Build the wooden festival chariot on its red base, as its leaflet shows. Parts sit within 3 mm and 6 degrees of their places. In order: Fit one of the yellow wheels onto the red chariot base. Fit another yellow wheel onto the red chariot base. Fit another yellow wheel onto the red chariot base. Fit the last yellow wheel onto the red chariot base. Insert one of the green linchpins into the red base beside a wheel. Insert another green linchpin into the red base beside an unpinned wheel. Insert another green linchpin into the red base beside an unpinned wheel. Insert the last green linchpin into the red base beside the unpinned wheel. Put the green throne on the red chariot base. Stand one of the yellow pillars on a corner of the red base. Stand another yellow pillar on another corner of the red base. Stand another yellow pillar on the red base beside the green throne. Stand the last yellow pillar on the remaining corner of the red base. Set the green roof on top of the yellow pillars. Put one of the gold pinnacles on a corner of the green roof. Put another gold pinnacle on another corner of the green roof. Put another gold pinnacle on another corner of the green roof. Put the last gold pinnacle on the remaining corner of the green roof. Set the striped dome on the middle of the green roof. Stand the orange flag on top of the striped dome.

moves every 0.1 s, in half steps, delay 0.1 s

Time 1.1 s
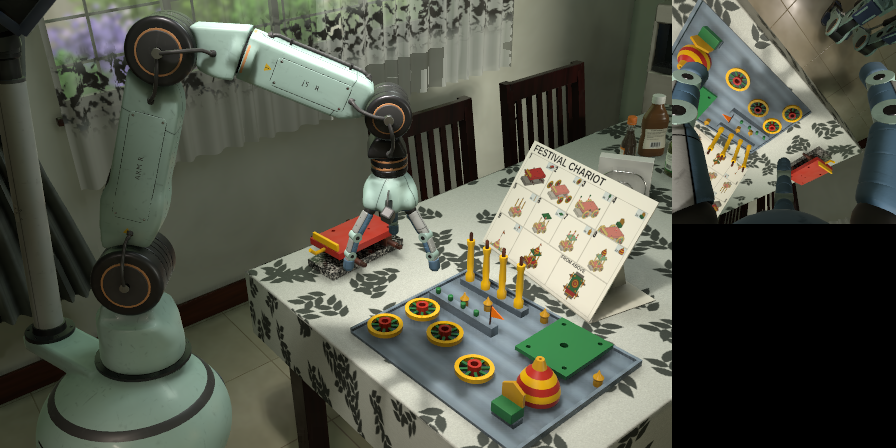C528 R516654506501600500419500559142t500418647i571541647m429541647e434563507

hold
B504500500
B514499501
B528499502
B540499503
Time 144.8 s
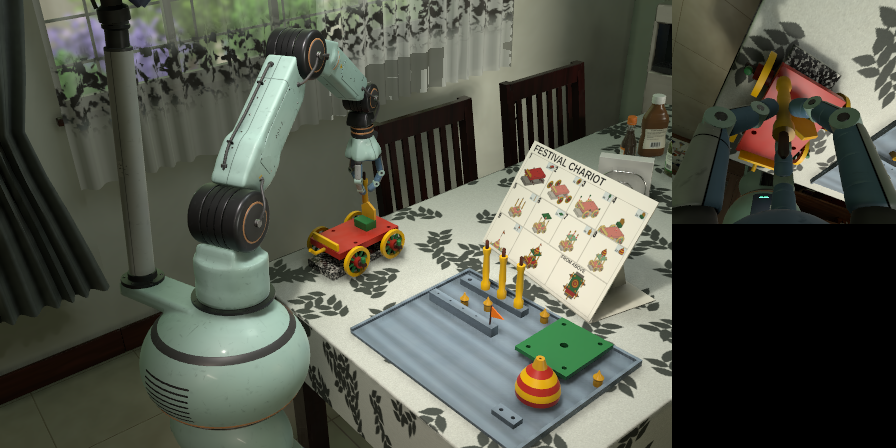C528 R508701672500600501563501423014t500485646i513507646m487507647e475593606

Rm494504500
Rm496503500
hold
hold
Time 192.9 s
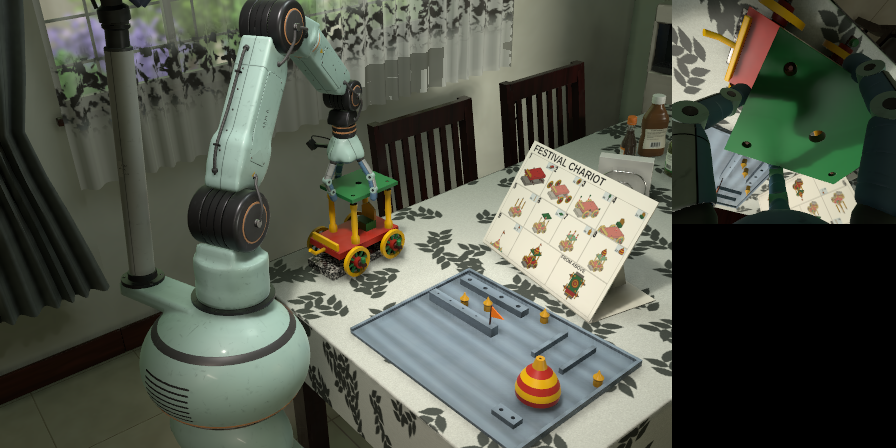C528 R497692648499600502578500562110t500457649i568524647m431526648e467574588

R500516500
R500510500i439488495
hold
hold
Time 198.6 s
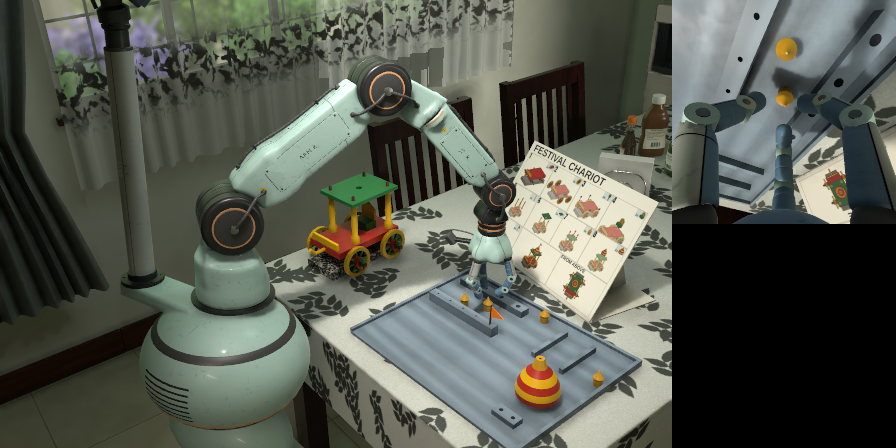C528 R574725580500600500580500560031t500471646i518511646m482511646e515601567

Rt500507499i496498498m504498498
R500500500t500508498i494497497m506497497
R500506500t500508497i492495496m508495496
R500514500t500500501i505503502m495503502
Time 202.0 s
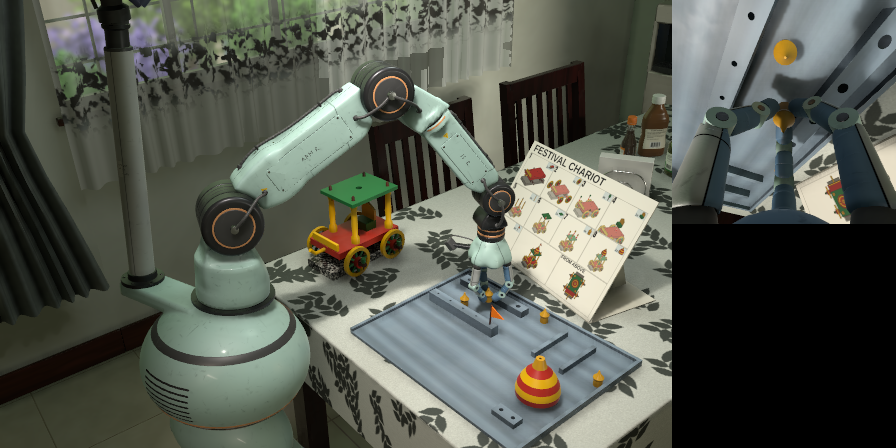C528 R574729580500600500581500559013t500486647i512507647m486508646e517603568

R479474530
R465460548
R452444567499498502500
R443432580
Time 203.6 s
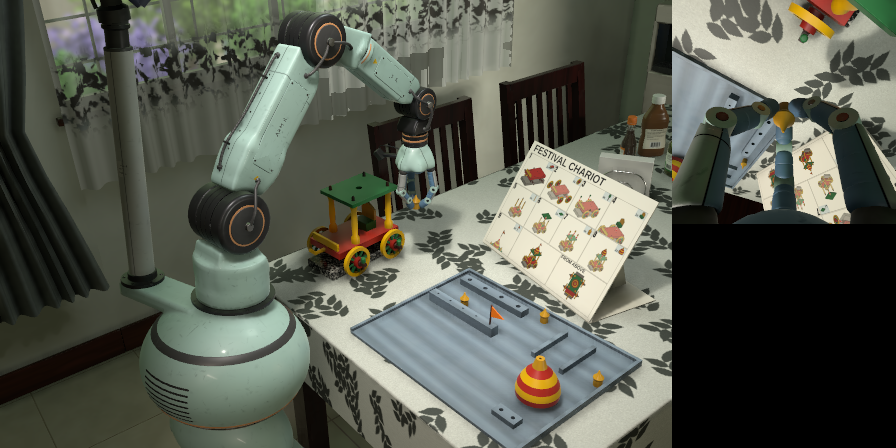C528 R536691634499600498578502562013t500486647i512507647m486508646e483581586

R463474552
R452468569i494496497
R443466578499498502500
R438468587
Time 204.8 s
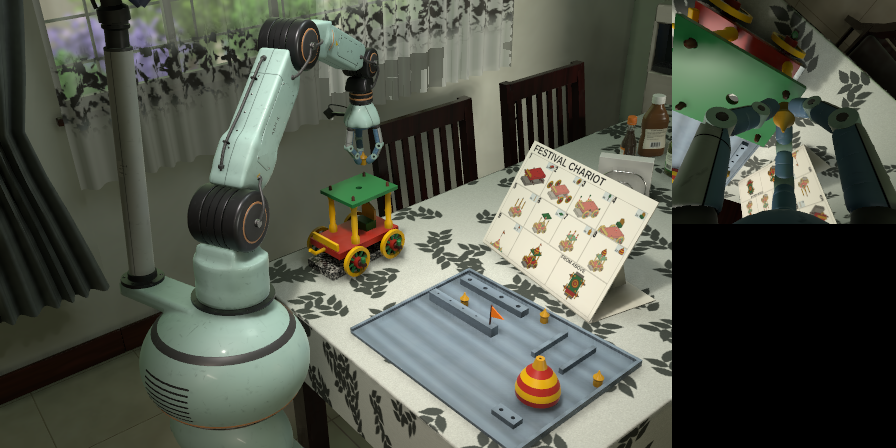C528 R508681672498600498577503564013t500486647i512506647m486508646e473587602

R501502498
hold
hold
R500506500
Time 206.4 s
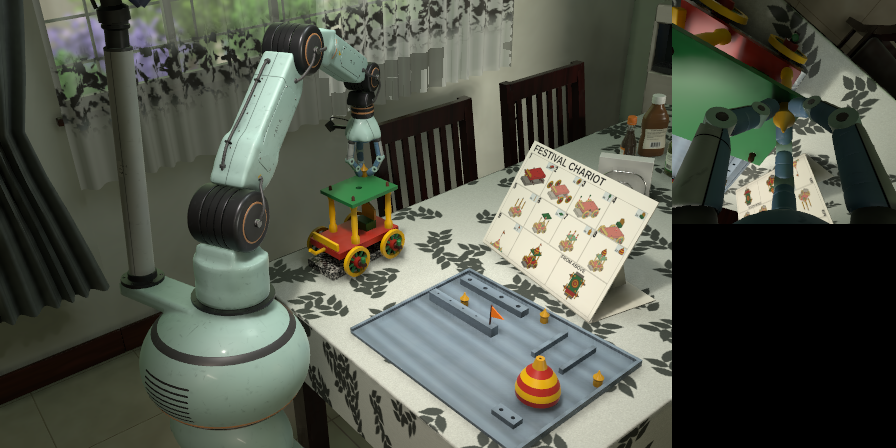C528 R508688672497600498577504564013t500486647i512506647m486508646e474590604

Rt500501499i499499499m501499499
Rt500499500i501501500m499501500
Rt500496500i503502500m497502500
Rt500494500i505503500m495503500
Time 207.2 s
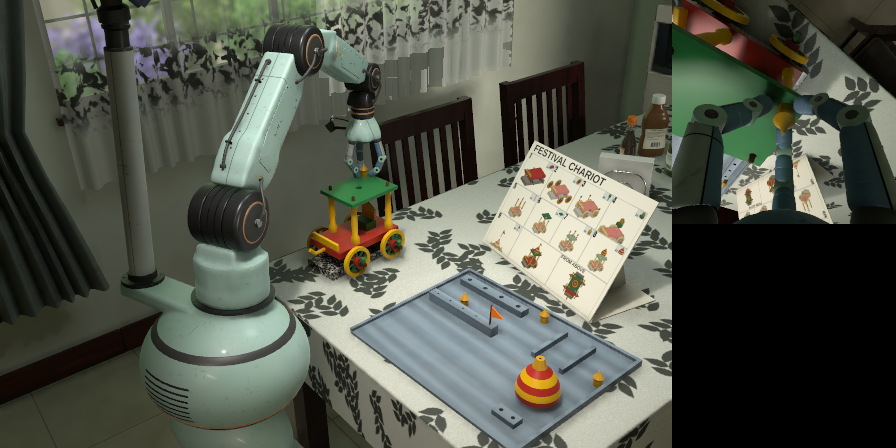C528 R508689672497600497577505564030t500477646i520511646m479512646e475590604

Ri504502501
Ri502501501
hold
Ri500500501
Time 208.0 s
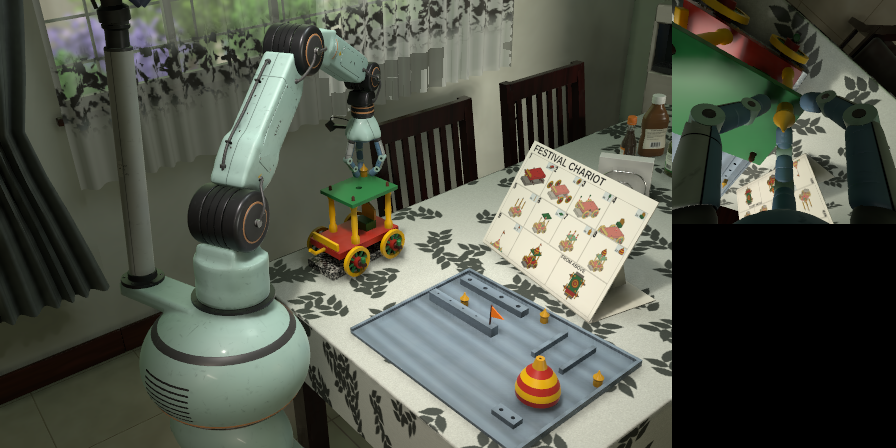C528 R508687672497600497577505564032t500477646i522513647m480512646e474589603

R510456487501500498500
R527472468502500496500
R547494446503500497500
R565506428504502495500i499499500
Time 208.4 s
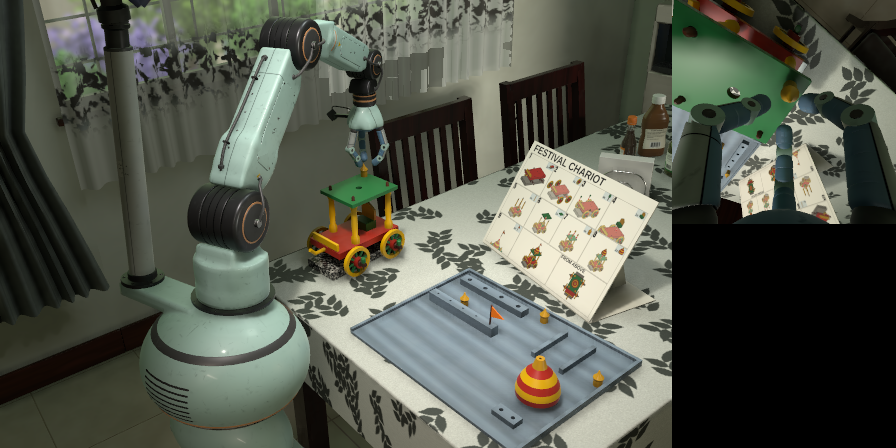C528 R512680667499600498577502564031t500477646i521512647m480512646e475584597

R578512411505502493500
R583514405505502493500
R583516405505502493500
R581520406506500492500
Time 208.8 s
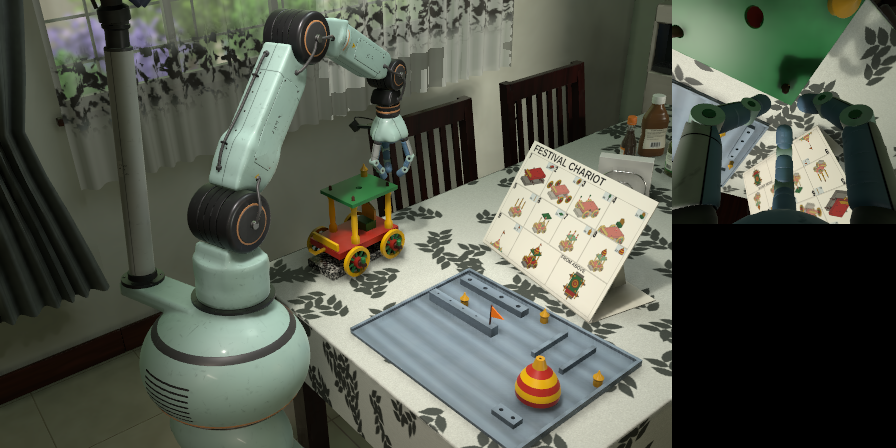C528 R530682648503600502578497563030t500477646i520512647m480512646e479579587

R575522414503500493500
R558518433502502494500
R545518449502502494500
R542518452502500494500
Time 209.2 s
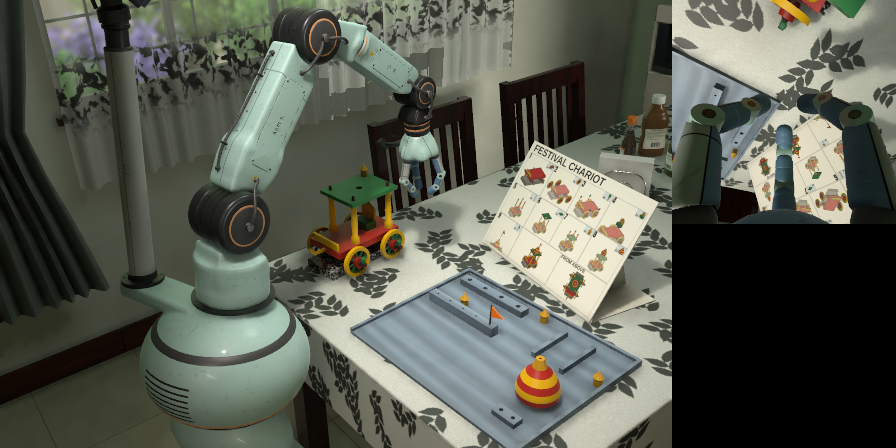C528 R545687631507600506578491562030t500477646i520512647m480512646e484578581

R545518449502500494500
R556524434502502494500
R564528425504502495500
R561526432504502495500
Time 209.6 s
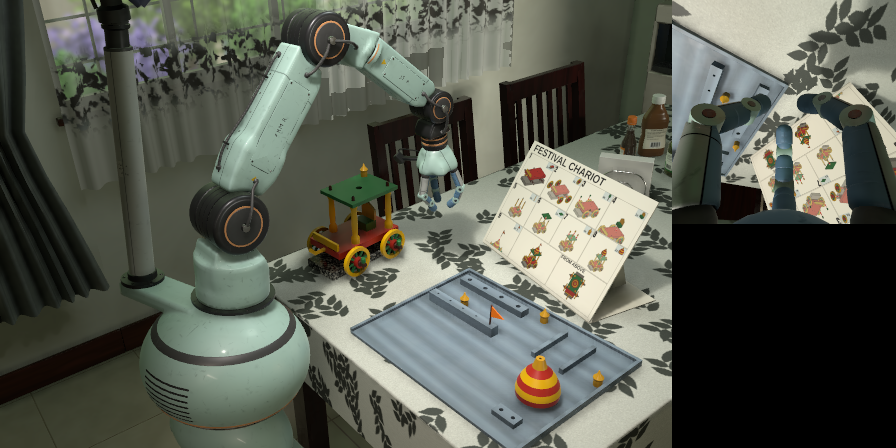C528 R556692618511599508578486561030t500477646i520512647m480512646e490580576

R549522445502500494500
R542520452502500494500
R542518452
R551524441504502495500
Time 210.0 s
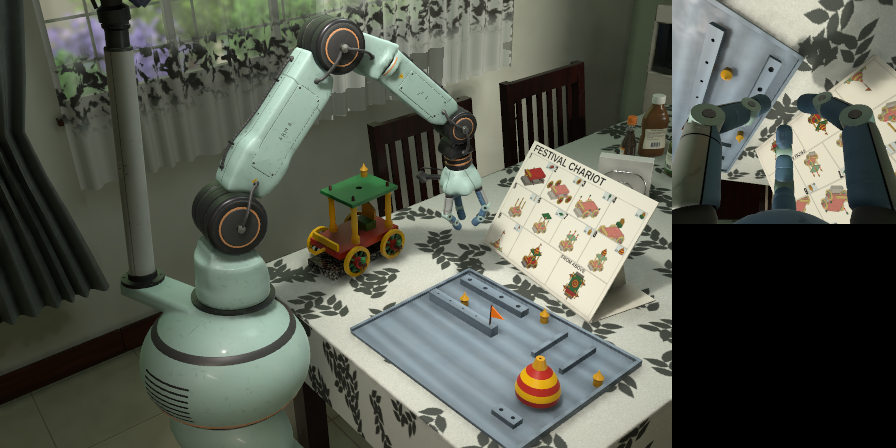C528 R567696606514598510578483560030t500477646i520512647m480512646e496583572

R562534430505502493500
R567540422505502493500
R567544422505502493500
R566544426505502493500
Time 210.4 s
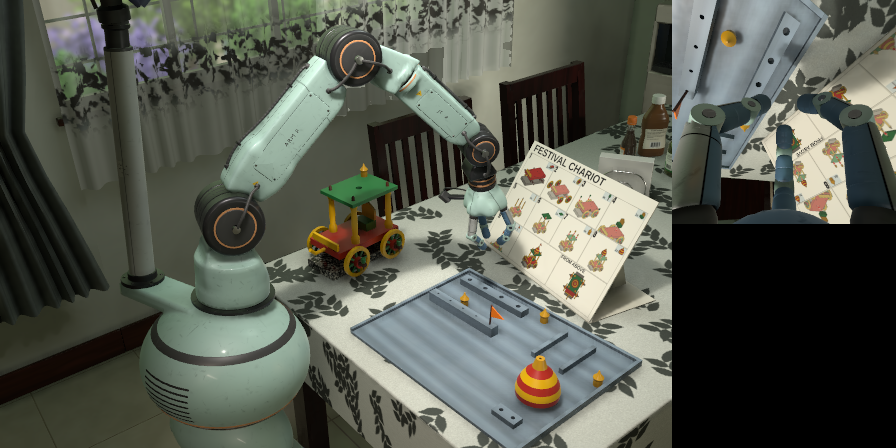C528 R581704591518597514578478559030t500477646i520512647m480512646e506589566

R566546426503500493500
R564546425503500493500
R562546429505502493500
R554546438504502495500
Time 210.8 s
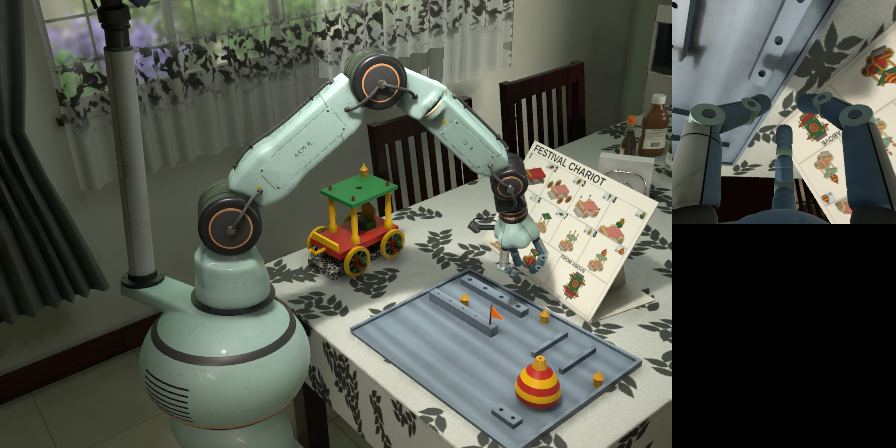C528 R596714574522596517577472557030t500477646i520512647m480512646e517599557

R542546452
R522538474502500496500
R506528492
R500514500
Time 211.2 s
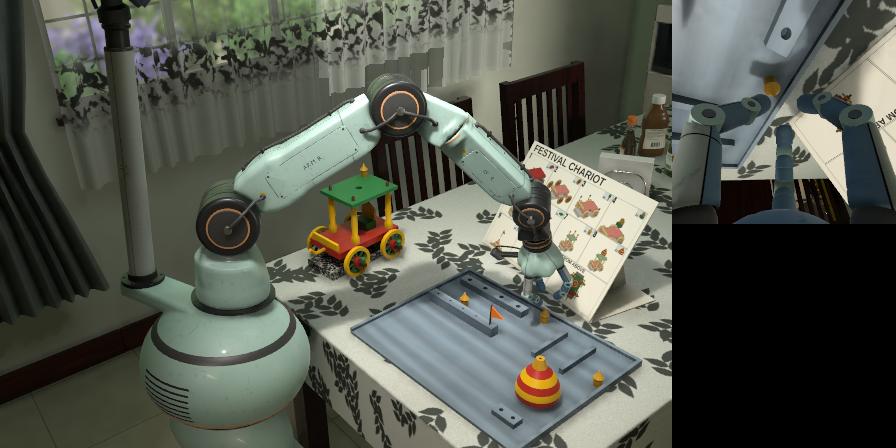C528 R603723566524595518577470557030t500477646i520512647m480512646e523607553

hold
R500500500
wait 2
R500502500
R498510499
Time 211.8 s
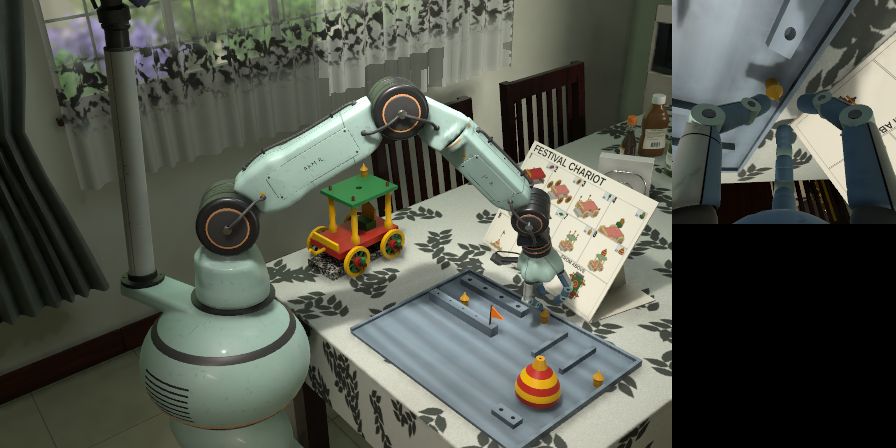C528 R603724566525595518577469556030t500477646i520512647m480512646e523607554

R496518498
R498532499
R498542499
R498536499
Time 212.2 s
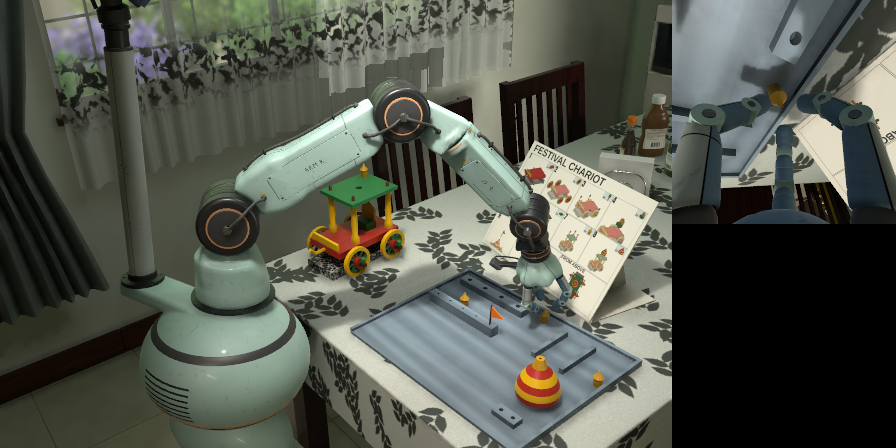C528 R603729565525595518577469556030t500477646i520512647m480512646e525611554

R500524500
R500512500
hold
R500500500
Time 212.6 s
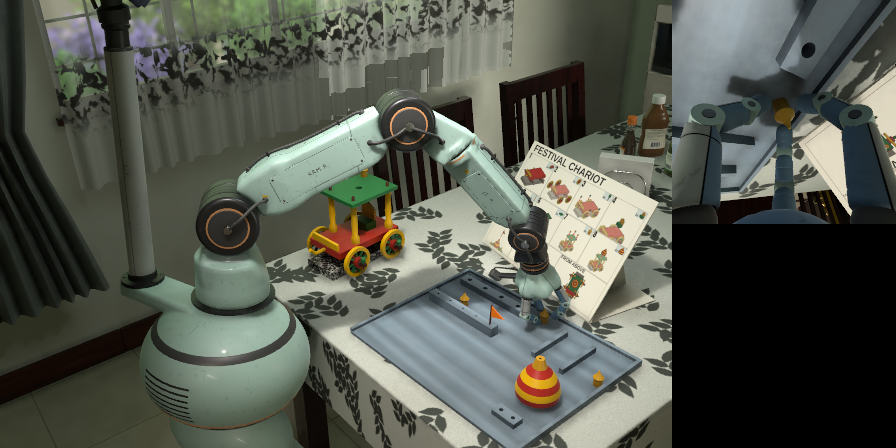C528 R603734565525595518577469556030t500477646i520512647m480512646e526613554

hold
Rt500505500i495497500m503498501
hold
Ri495497500m504498500
Rt500505500i495497500m505497500
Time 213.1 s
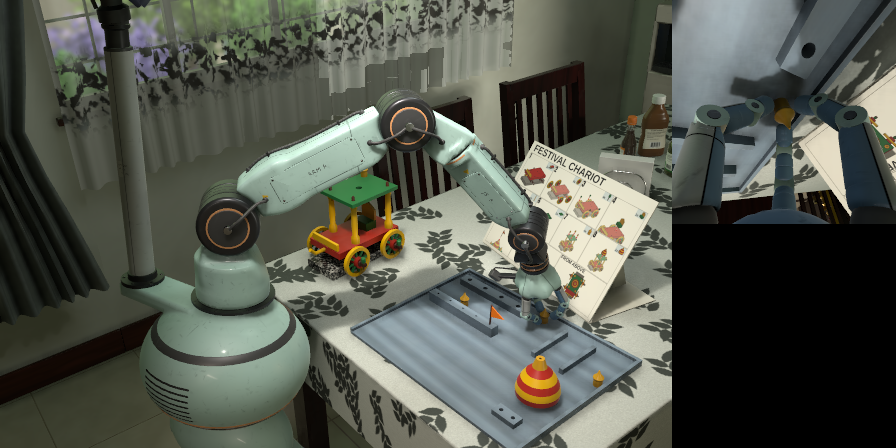C528 R603734565525595518577469556022t500481646i516509647m483510647e526613554

Rt500505500i495497500m505497500
Ri495497500
Rt500502499i496498498m504497498
Rt500505497i492495495m508495495
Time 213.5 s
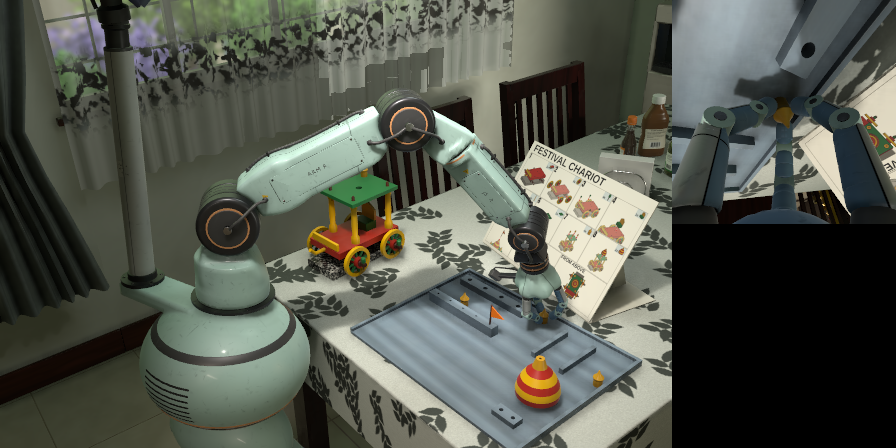C528 R603734565525595518577469556017t500484647i514508648m485509648e526613554

R500500500
R500488500i493496496m507496496
R500476500
R500472500
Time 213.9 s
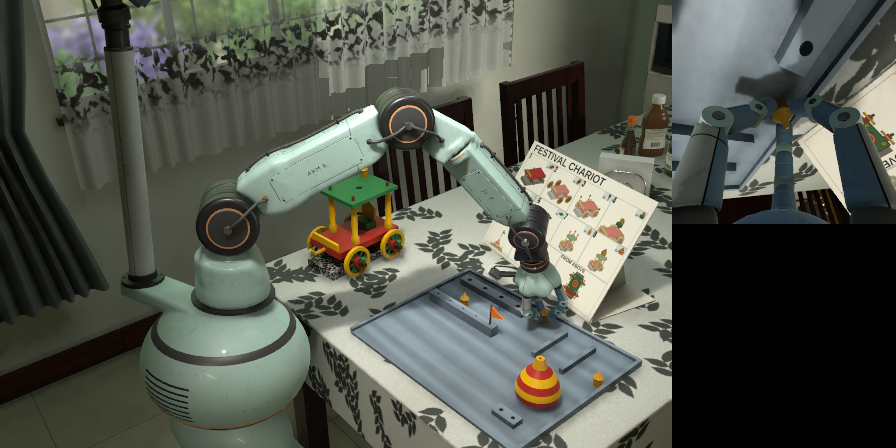C528 R603731565525595518577469557016t500484647i513507647m485509647e525612554

R500474500
R500484500
hold
hold
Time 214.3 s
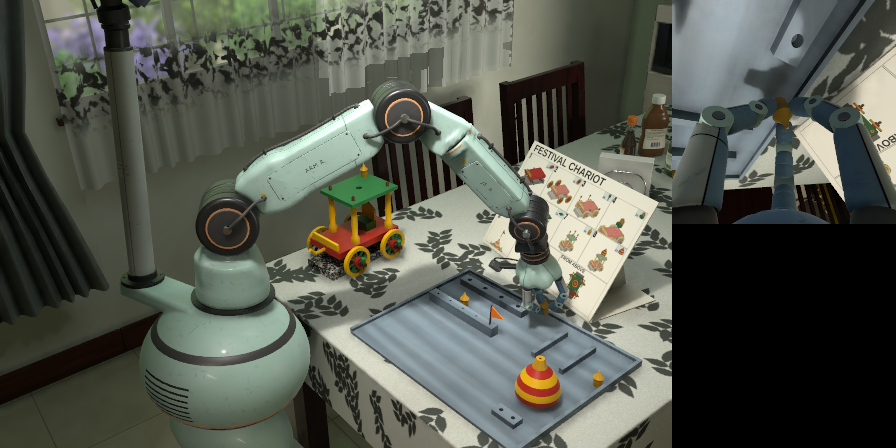C528 R603728565525595518577469556016t500484646i513507647m485509647e524609554

hold
R491496507
R478488517500496500500
R458476532498492499500
R439468546497488501500
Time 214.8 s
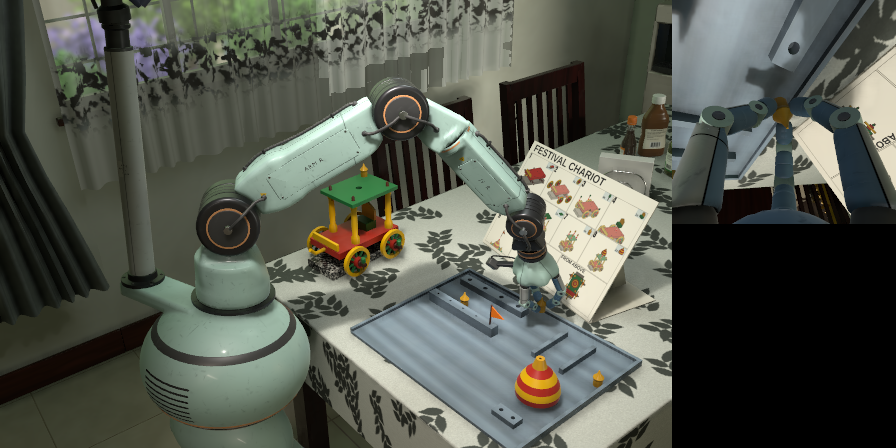C528 R599726568524595519575469558016t500484646i513507647m485509647e521605556

R420458562499486502500
R408452570499484502500
R404450573498482504500
R404448575498480504500
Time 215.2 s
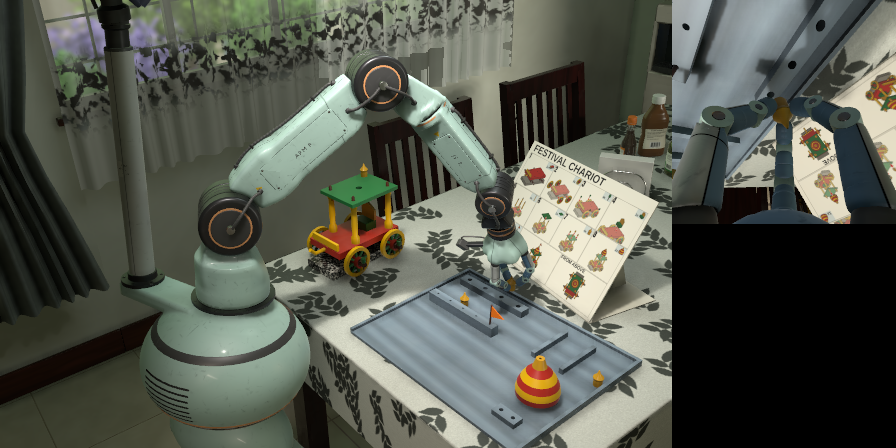C528 R581717582522595520569470566016t500484646i513507647m485509647e509590563

R404450573498480504500
R409456568498482504500
R427466556499486502500
R442472545499488502500
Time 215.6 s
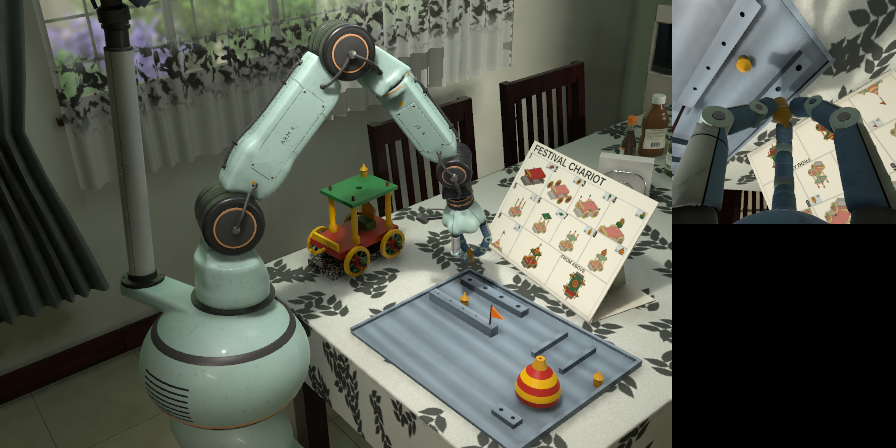C528 R561706597518596521559472575016t500484646i513507647m485509647e495580568

R449476539501490503500
R445476542501490503500
R433468552499488502500
R422462561499484502500
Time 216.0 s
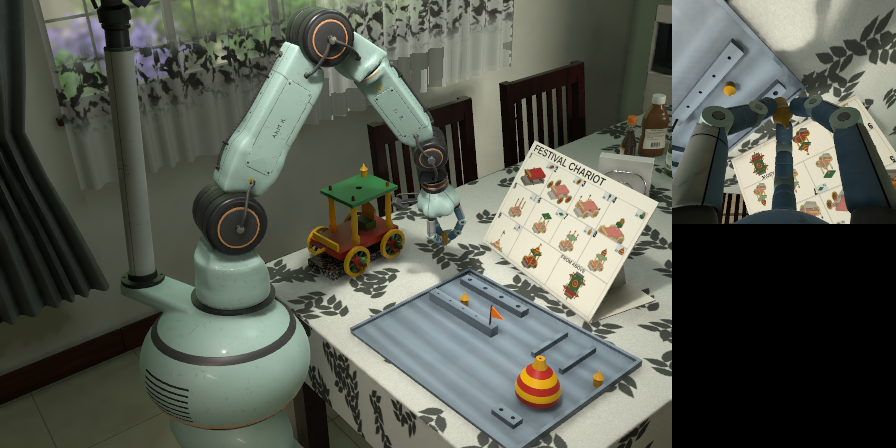C528 R549701606516596522554472580016t500484646i513507647m485509647e485574570

R423464559499484502500
R437472547501488503500
R446476540501490503500i493497497m506495497
R450478537499490502500
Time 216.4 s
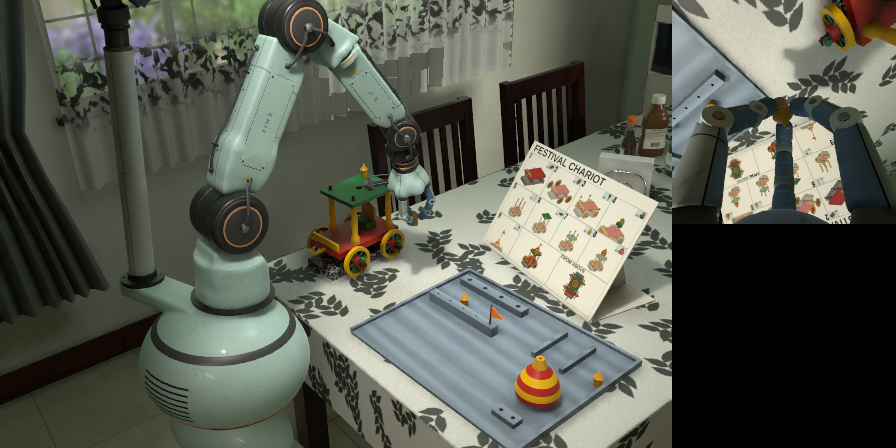C528 R533694618513596524545473585016t500484646i513507647m485509647e475570571

R439472548500488500500
R426468558502486501500
R415464564502484501500
R415466564502484501500
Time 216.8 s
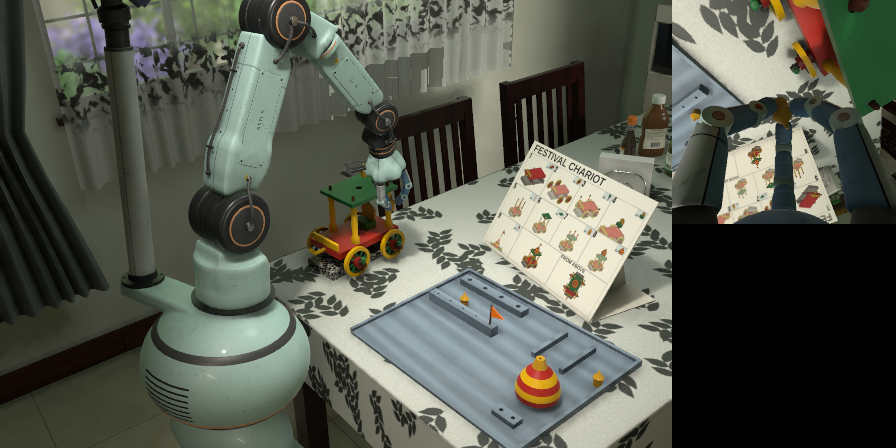C528 R518687629511596525537473589016t500484647i513508647m485508647e466566570

R416466567501482503500
R416468565501482503500
R419468564502484501500
R421470560502486501500
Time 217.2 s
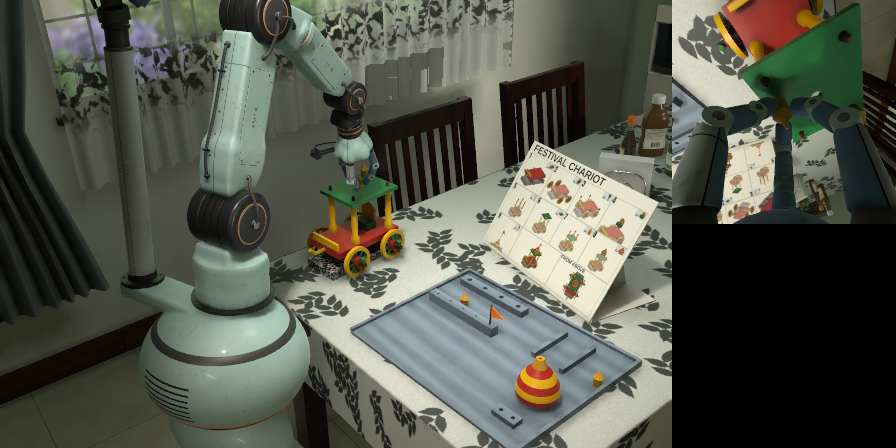C528 R500680643507596526526473593016t500484646i513508647m485508647e459565570

R433482550501488503500
R452496536501490503500
R473512523
R490520509
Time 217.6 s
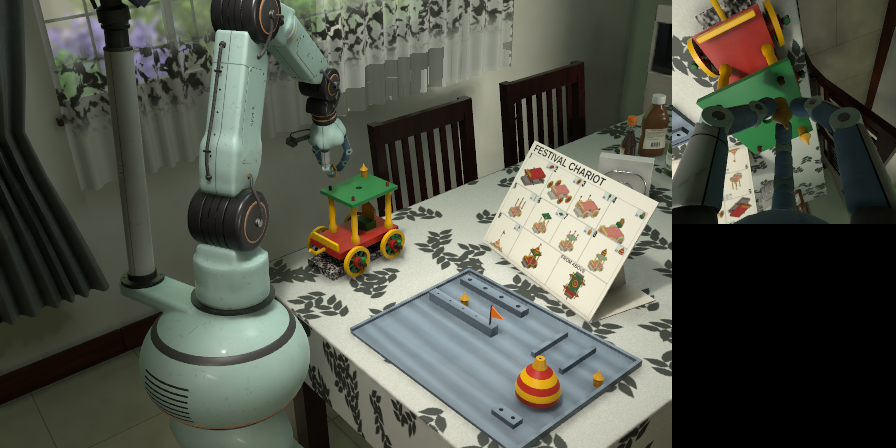C528 R486677653505596527518472594016t500484646i513508647m485508647e457565573

R499516502
R500506500
hold
hold
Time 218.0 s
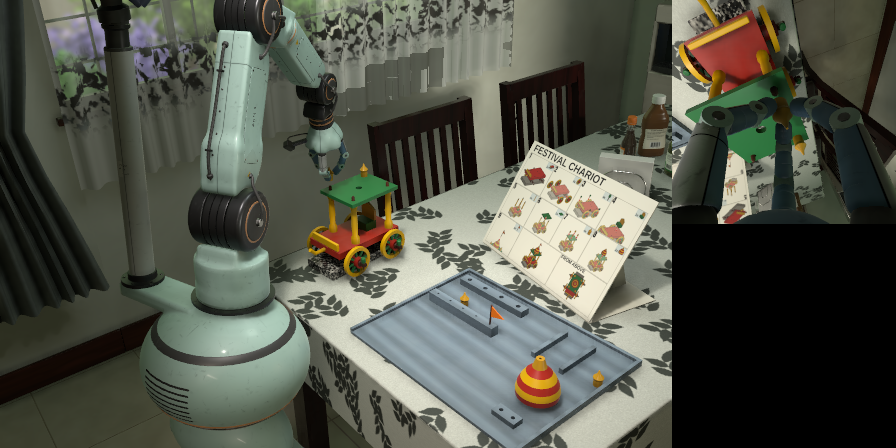C528 R486680654504596528518472594016t500484646i513508647m485508647e457566574

R500508500501498498500
R498516499502498496500
R498522499500500496500
R498522499500500496500i494496497m507497497
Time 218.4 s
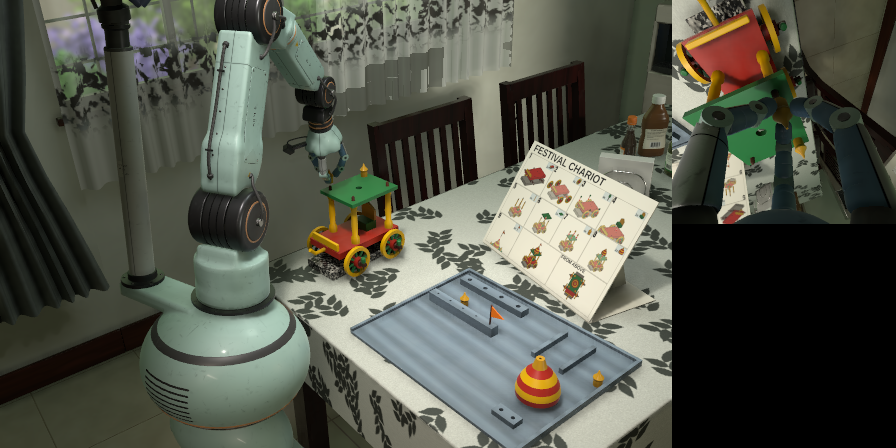C528 R486683654506596528517471594016t500484646i513508647m485508647e458566575

R500520500
R500516500
R500512500
R500510500
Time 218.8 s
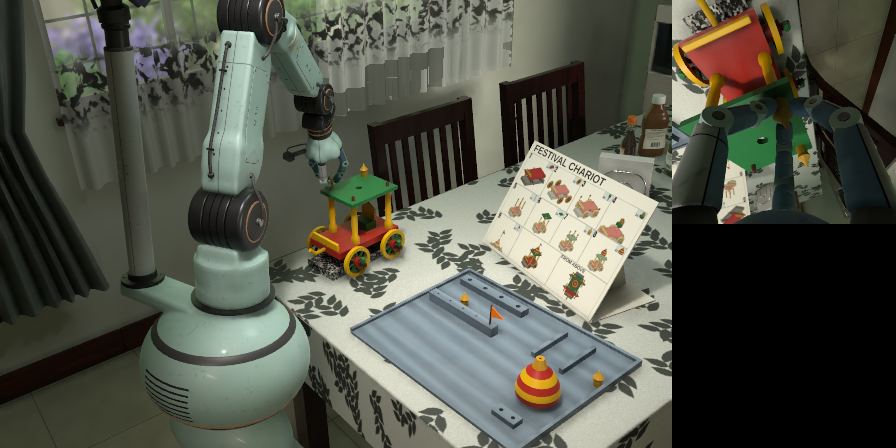C528 R486686654507596528516471594016t500484646i513507647m485509647e458567577

hold
hold
Rt500504498i495497497m505497497
Rt500501499i498499499m502499499
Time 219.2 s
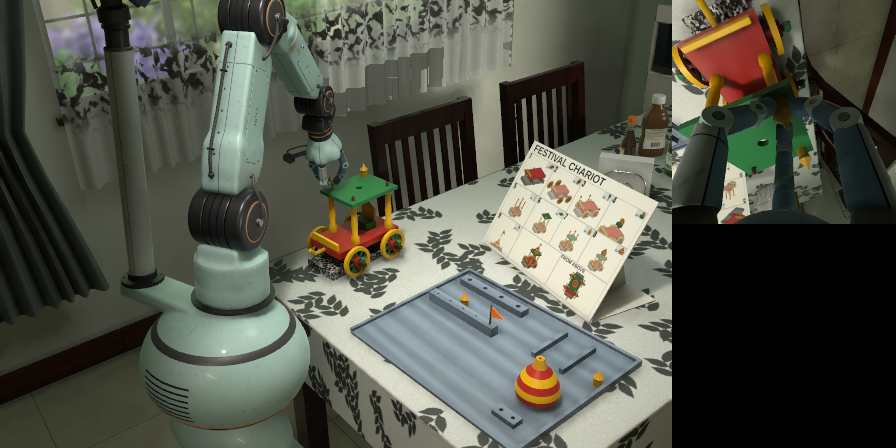C528 R486687654507596528516471594016t500484646i513507647m485509647e459567578

Rt500499500i501500500m499500500
R500502500t500497500i503502500m497502500
Rt500495500i505503500m496503500
Rt500493500i507504500m495503500
